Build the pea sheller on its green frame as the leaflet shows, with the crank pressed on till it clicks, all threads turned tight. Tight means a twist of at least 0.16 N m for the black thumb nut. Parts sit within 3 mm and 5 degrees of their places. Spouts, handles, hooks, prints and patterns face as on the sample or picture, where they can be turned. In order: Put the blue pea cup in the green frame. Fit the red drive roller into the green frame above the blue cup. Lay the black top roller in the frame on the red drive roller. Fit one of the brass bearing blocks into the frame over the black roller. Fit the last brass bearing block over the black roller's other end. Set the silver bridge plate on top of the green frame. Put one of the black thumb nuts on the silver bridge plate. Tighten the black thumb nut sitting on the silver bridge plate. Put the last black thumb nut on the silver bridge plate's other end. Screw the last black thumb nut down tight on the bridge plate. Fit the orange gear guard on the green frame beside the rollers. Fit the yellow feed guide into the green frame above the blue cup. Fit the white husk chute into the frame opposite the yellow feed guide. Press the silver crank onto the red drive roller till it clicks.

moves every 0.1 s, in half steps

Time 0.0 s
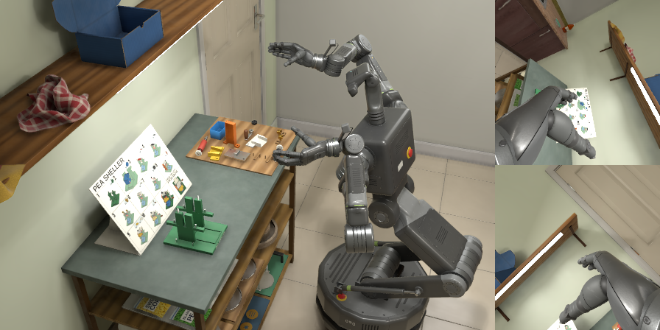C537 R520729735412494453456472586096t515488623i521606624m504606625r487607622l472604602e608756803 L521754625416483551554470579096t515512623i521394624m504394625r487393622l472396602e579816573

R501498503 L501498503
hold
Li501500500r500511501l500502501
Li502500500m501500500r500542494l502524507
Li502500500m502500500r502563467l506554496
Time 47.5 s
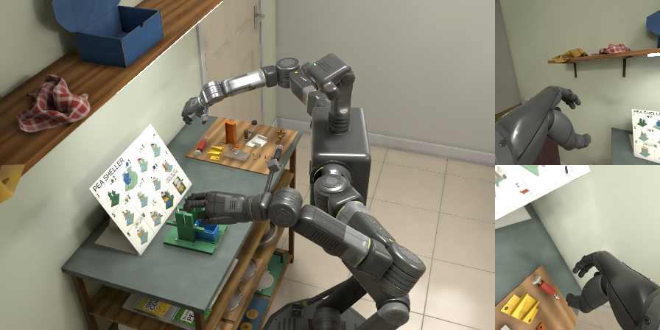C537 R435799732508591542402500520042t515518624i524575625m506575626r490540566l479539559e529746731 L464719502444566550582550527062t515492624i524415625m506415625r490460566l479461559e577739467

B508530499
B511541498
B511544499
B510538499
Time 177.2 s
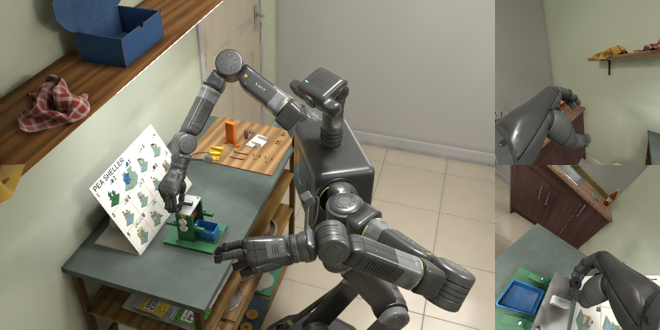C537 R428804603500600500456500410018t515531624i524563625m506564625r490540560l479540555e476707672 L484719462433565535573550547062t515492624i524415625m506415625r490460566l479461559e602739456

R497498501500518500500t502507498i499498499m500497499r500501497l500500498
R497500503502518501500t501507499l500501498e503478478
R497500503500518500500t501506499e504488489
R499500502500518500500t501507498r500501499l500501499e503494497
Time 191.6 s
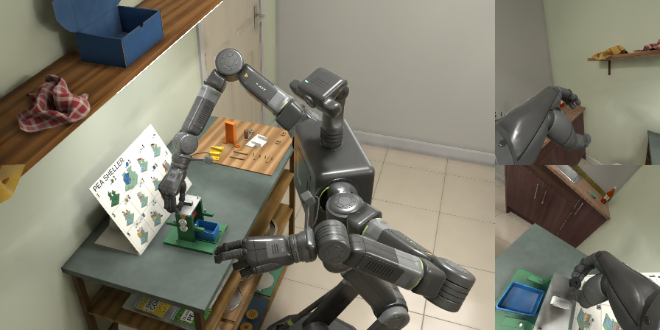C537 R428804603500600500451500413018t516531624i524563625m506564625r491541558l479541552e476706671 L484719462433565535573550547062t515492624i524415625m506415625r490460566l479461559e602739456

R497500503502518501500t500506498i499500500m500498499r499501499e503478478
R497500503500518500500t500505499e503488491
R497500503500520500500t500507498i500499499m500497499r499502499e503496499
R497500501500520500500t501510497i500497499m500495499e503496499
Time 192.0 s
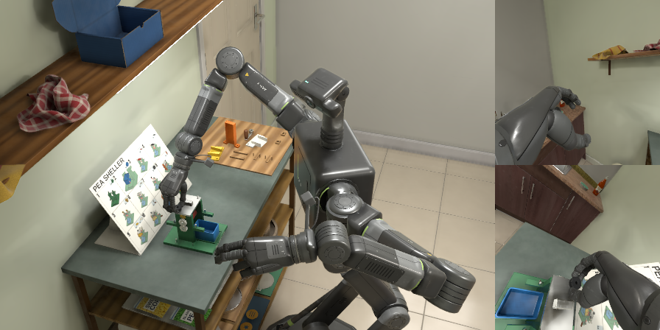C537 R428804603500600500442500418019t515530624i523564625m506565624r490541557l478541551e477703668 L484719462433565535573550547062t515492624i524415625m506415625r490460566l479461559e602739456

R497500501500520500500e501498498
R499500502500520500500t501513496i499495499m500494498
R499500502501534498500t501511497i499496499
R497500501500550500500i499495499m500493498
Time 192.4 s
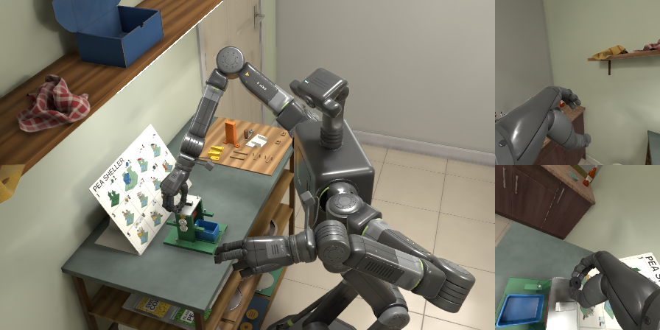C537 R429804603500600501429501429018t515531624i523563625m506564625r490543556l478541551e477705670 L484719462433565535573550547062t515492624i524415625m506415625r490460566l479461559e602739456

R497500503499562502500t501512497
R497500503499568502500t502513496m500493497
R495500503500584500500t501510498i500496499m500494498r500501499
R495500503500592500500t500506498i500497499m500496498
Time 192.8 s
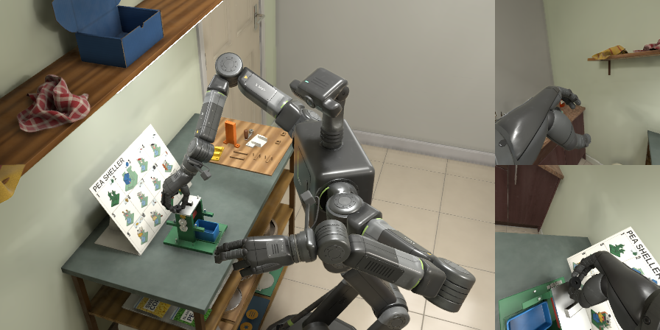C537 R428804603500600500405500468018t517531624i524563625m506564625r490543556l478541551e474713674 L484719462433565535573550547062t515492624i524415625m506415625r490460566l479461559e602739456

R497500503500578500500t499502500i500499500m500499500r500499500
R497500503500552500500t499500500i499501500m500501500r500499500
R499500504500512500500t500499500i499502500m500502500
R499500504500474500500t501499499i500503500m500502500
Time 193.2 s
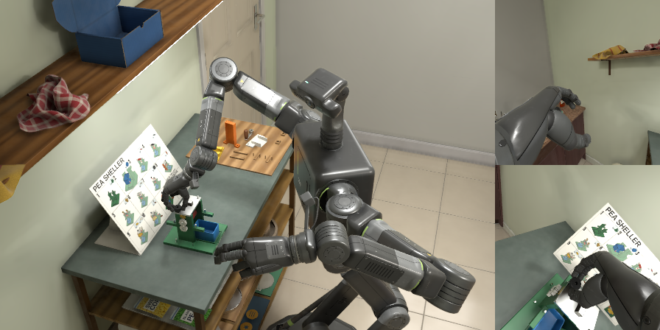C537 R428804603500600500400500506021t515529624i523564625m506565625r490542556l478541551e470713667 L484719461433565535573550547062t515492624i524415625m506415625r490460566l479461559e602739456

R499500504500434500500m500502500
R499500504500412500500
R499500504500414500500t499500500
R499498502500426500500
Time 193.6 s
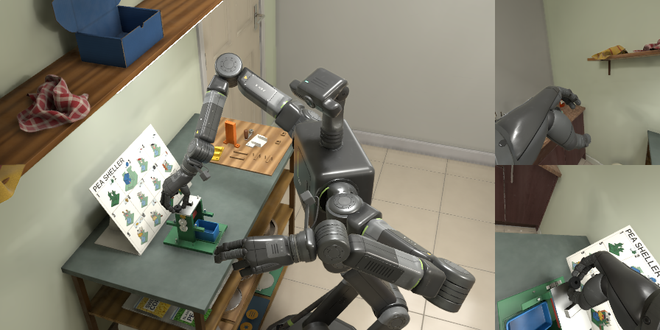C537 R428805604500600501407500463024t517528624i524566625m507567625r490542556l478541551e475713675 L484719462433565535573550547062t515492624i524415625m506415625r490460566l479461559e602739456

R503500499499432497500r500500501l500500501
R503500499499440497500e508446458
R496498501499454502500
R494496500499466502500
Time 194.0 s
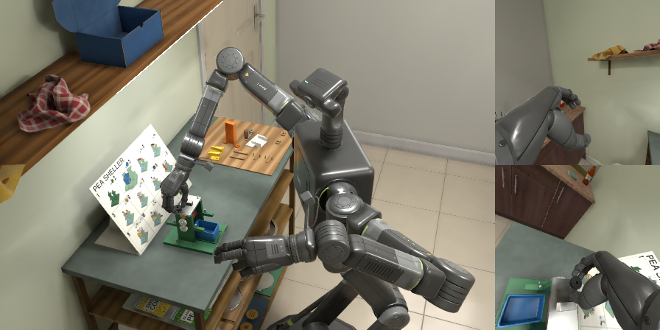C537 R428805603500600501434501425024t516528624i524567625m506567625r490542557l478541552e477705670 L484719462433565535573550547062t515492624i524415625m506415625r490460566l479461559e602739456

R497498501499470502500t500499500r500500502l501499502
R501500504498470499500l501498502
R498500506500470500500t499500500l501499502
R499500504500470500500r500499502l500500502
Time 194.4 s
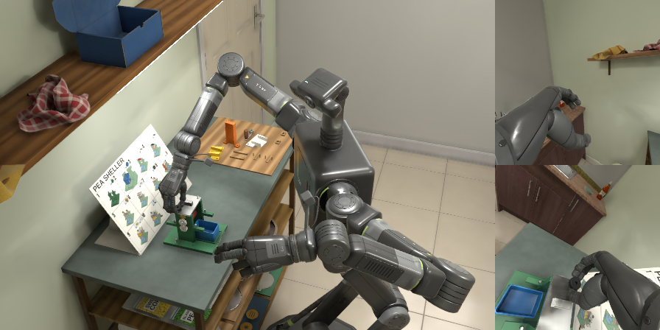C537 R428804604500600500449500414025t516527624i524567625m506567625r490542559l479540554e477717680 L484719462433565535573550547062t515492624i524415625m506415625r490460566l479461559e602739456

R498500499500470500500i500501500r500498503l500500502
R500500500500468500500r500499504
R499500502501456498500r500499504l500500502e490538505
R499500504501440498500t500499500r500500502e482518485
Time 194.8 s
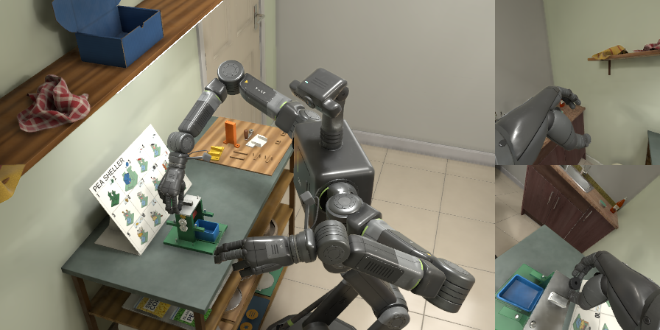C537 R428804604500600501470501404026t515526624i524567625m506567625r490540563l478540556e476726684 L484719462433565535573550547062t515492624i524415625m506415625r490460566l479461559e602739456

R499500502500430500500t500502500i500498500m500498500r500500503l501499503e474500466
R498498499497438501500t500504500i500499500m500499500r500500502e477490463
R501500498498452499500t501517495i499493498m499493497r500500499l501500500e480490466
R500498500500472500500t503531488i498486495m499486494r500500497l500500498
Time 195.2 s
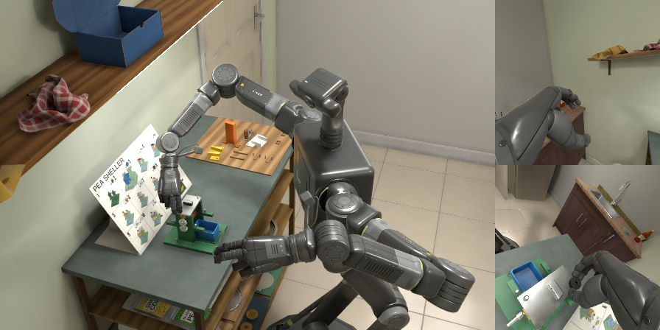C537 R428805604500600500511500401020t515530624i523565625m506565624r490540566l479539559e471725677 L483719462433565535573550547062t515492624i524415625m506415625r490460566l479461559e602739456

Rt500501500i500501501m500501501r500500501l500500501
Rt500513496i500497499m500495499r500501500l500500501
Rt502526490i499489497m500489496r500501498l500501498
Rt502529488i498487496m500487494r500500497l501500497
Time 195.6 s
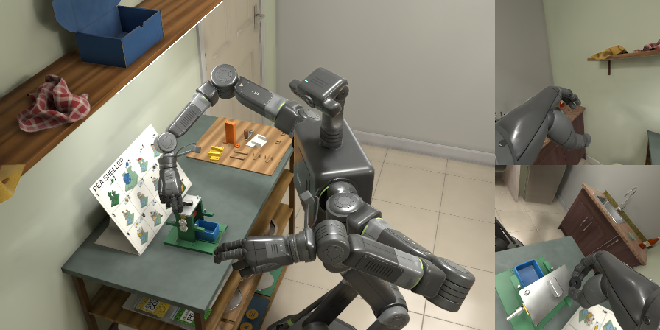C537 R428804604500600501516501401017t516531623i523563624m506564624r490541564l479539558e471725676 L483719462433565535573550547062t515492624i524415625m506415625r490460566l479461559e602739456

R498498499500510500500t502526490i498489497m500488495r500500497l501501497
R498498499500526500500t501523491i499491497m500489496r500500497l501501498
R498500499500552500500t501521493i499492498m499491497l500500498
R498500499499580502500t500518494i499494498m499492497r500500497l500500498e527428494
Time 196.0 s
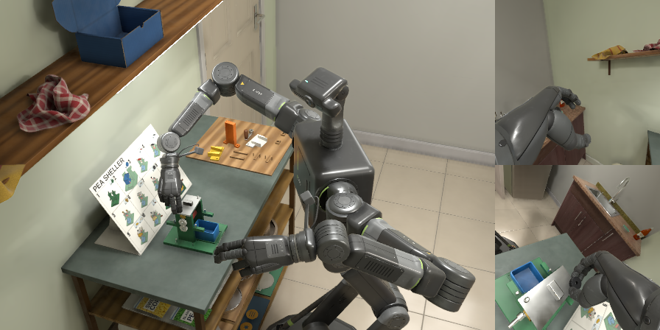C537 R428805604500600501499501400017t516531624i524562624m506564624r490541560l479540554e472722678 L484719462433565535573550547062t515492624i524415625m506415625r490460566l479461559e602739456

R498500499499578502500t500515496i499496499m499494498l500500498
R497498501499554502500t500512497i499498500m500495499r500501497l500501498
R496500501500530500500t501510498m500496499l500501498
R496500501500522500500t501508498i500499500m500496499
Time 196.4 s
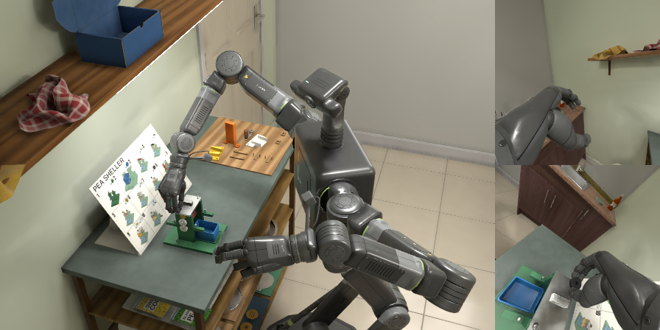C537 R429804603500600500461500408018t514531624i523563625m506564625r490541557l478541552e476710674 L484719462433565535573550547062t515492624i524415625m506415625r490460566l479461559e602739456

R496500501500520500500t501506498i500500499m500497499r499501499l500501499
R497500501500518500500t501505499i500501500m500498499l500500501
R497500503500518500500t500503499i500501500m500499499r500500501
R497500503500520500500t500506498i500499500m500498499r500500502l501499502e502482482
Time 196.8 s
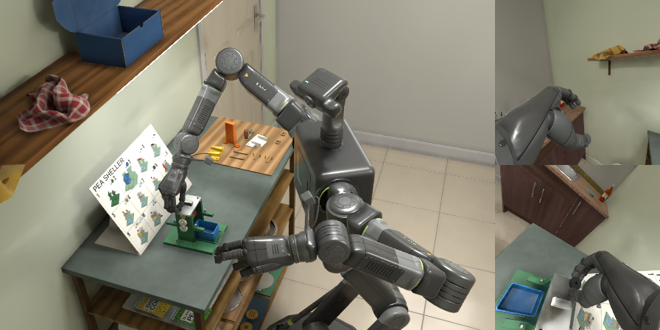C537 R428804603500600500451500413019t515530624i523564625m506565625r490542557l478541552e476704669 L484719462433565535573550547062t515492624i524415625m506415625r490460566l479461559e602739456

R497500503500520500500t501510497i500497499m500495498r500500501l501500501e503490492
R497500501500518500500t501512497i499496499m500494498r500501499l500500499e501496498
R497500501500518500500t501515496i499495499m500493498l500501499e501498498
R497500501500518500500m500492497r500501498e501498498
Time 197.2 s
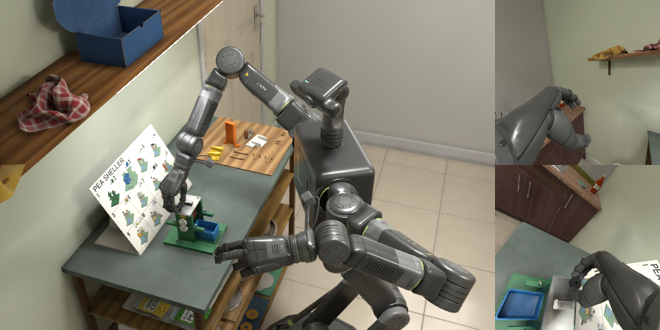C537 R428804603500600500439500421018t515531624i523563625m506565625r490542557l478541552e477703668 L484719462433565535573550547062t515492624i524415625m506415625r490460566l479461559e602739456

R497500501500520500500i499495499l500500499
R499502502501532498500t501512497m499493498l500500499
R497502501500550500500t501510497i500497499m499494498
R497500503499562502500t502509498m500495499
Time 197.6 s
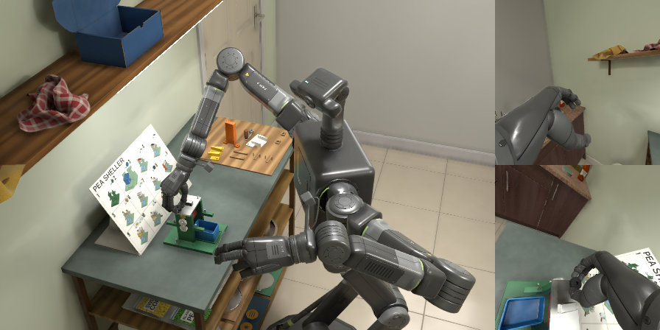C537 R429804603501600501427501432018t514531624i523563625m506565625r490543556l478542551e477708673 L484719462433565535573550547062t515492624i524415625m506415625r490460566l479461559e602739456

R494500504499568502500t502507498i500499500m500496499
R495500503500580500500t501506499
R496500501500592500500t500504499i499499500m500497499
R497500501500580500500t499502500i500499500m500499500
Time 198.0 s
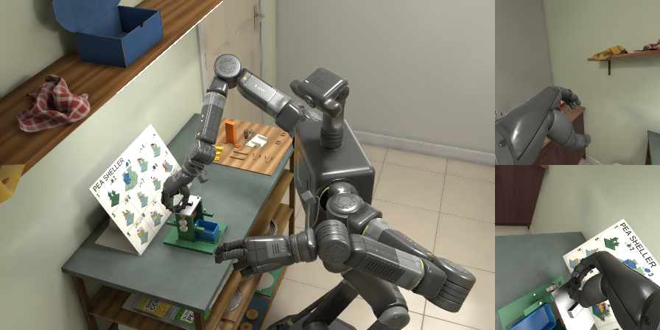C537 R428804603500600500402500483019t516530624i524564625m506564625r490543556l478542551e472714672 L484719462433565535573550547062t515492624i524415625m506415625r490460566l479461559e602739456

R497500503500554500500t499500500i500501500m500501500
R498500506500516500500t500500499m500502500
R499500504500478500500t501499500i500503500m500502500
R499500504500438500500t501499500m500502500
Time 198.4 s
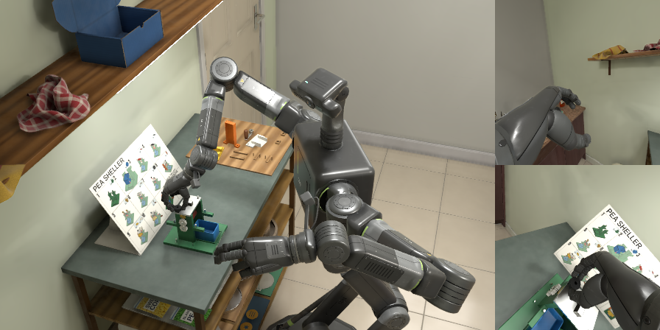C537 R428804603500600500400500499022t515528624i524565625m506566625r490543556l478542551e471714668 L484719462433565535573550547062t515492624i524415625m506415625r490460566l479461559e602739456

R499500504500414500500t500499500
R499500504500412500500
R499500502501424498500
R503502499499432497500t500499500r500498503l501499503
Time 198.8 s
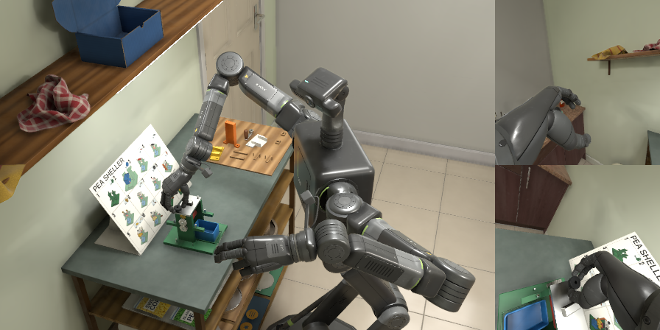C537 R428805604500600501415501447025t516527624i524567625m506567625r490543556l478542551e476712676 L484719462433565535573550547062t515492624i524415625m506415625r490460566l479461559e602739456

R503500499499440497500e507448460
R497498501499452502500l500499502
R494496500499464504500r500500502l500500501e500506506
R496500501499470502500r500500502l500499502
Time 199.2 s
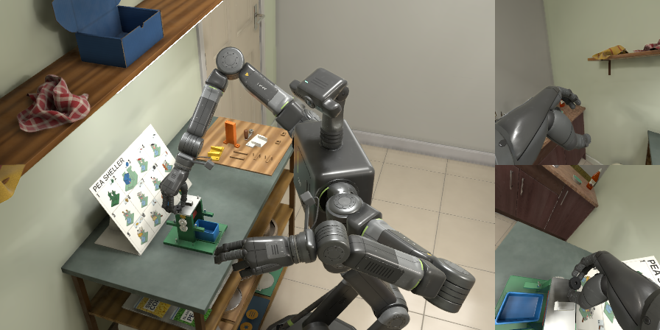C537 R428804603499600501437500422026t516526624i524567625m506568625r490541559l478540554e477705671 L484719461433565535573550547062t515492624i524415625m506415625r490460566l479461559e602739456

R501500504499472497500t499499500i500501500r500500503l501498503
R500500506501472498500l501499502
R499500502500470500500r500500502l500500502
R498500499500470500500r500500502l500500502
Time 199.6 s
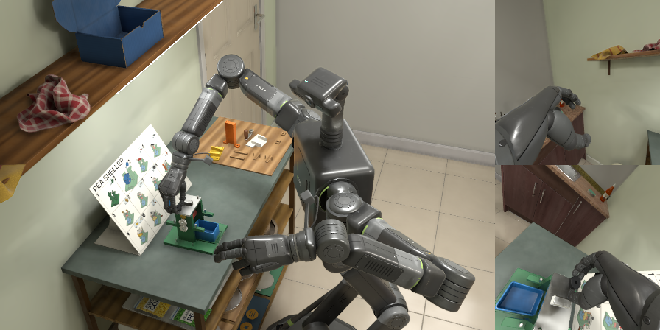C537 R428804604500600501453500412027t515526624i524568625m506568625r490541562l479539556e476719681 L484719462433565535573550547062t515492624i524415625m506415625r490460566l479461559e602739456

R500500500500470500500r500500502
R499500502500456500500r500500502l501500502e491542508
R499500504500440500500r500500502e485518489
R499500502498430499500t500503500i500497500m500497500r500499502e475504468
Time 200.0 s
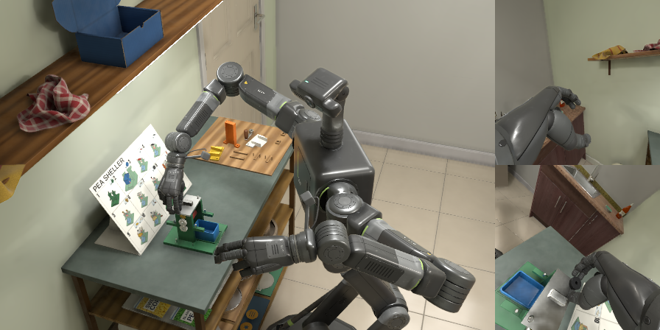C537 R428805604500600501475501403027t515526624i524568625m506568625r490541565l479539559e475726683 L484719462433565535573550547062t515492624i524415625m506415625r490460566l479461559e602739456

R498498499498438499500t500505499i500498499m500498499e474490459
R499498497500452500500t502518495i499492498m500492497r500500498l500500499e480490466
R500498500500486500500t503529489i498486496m499486494r500500497l500500497
R500498500499522502500t503531487i498486495m499486494r500500497e508478501
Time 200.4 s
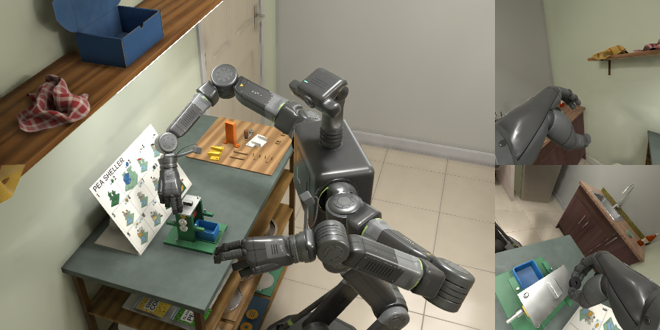C537 R428805604500600501511501401017t516531624i523563624m506563624r490540564l479539558e471725677 L483719462433565535573550547062t515492624i524415625m506415625r490460566l479461559e602739456

R500498500499562502500t502529488i498488496m499488495r500500497l501501497
R498498499499584502500t502527490i498490497r500500497e526418486
R498498499500570500500t501523491i499491497m500490496r500500497l501501498
R497498501500542500500t501520493i499493498m500492497r500500497l500500498
